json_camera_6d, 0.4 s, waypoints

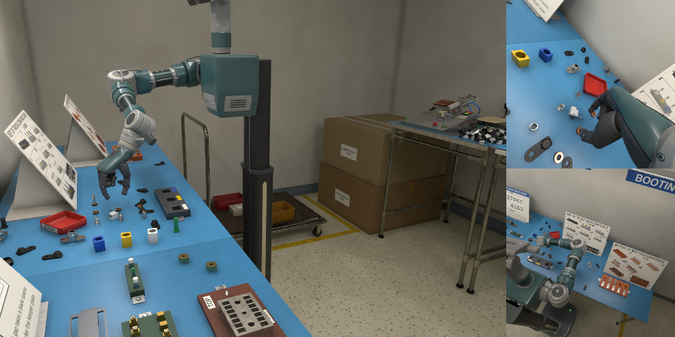R -416 75 1151, 0 95 31, -76 20 -62, 22, tips 15 21 124, 15 72 126, 7 44 74, -10 40 66, -22 39 59. Base. Camera 1389, 1 -95 -30
{"arm": {"position": [-0.416, 0.075, 1.151], "rotation": [0.653, 0.240, -0.718, -0.757, 0.201, -0.622], "gripper": 0.022, "thumb": [0.015, 0.021, 0.124], "index": [0.015, 0.072, 0.126], "middle": [0.007, 0.044, 0.074], "ring": [-0.010, 0.040, 0.066], "little": [-0.022, 0.039, 0.059]}, "base": [0.000, 0.000, 0.000]}

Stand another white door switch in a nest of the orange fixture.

{"arm": {"position": [-0.411, 0.108, 1.122], "rotation": [0.741, 0.208, -0.639, -0.672, 0.224, -0.706], "gripper": 0.022, "thumb": [0.015, 0.021, 0.124], "index": [0.015, 0.073, 0.125], "middle": [0.007, 0.044, 0.073], "ring": [-0.010, 0.040, 0.066], "little": [-0.021, 0.039, 0.059]}, "base": [-0.001, 0.000, -0.001]}
